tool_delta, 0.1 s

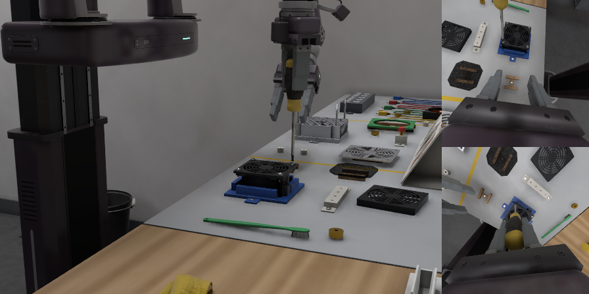R 141 133 1094, -1 100 0, 37 0 -93, 30. L 148 221 1239, -26 74 -62, -92 1 40, 55. Base. Camera 1163, 0 23 97, 100 0 0

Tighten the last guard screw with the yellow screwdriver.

R499500493500501495470 L500500500 B500500500
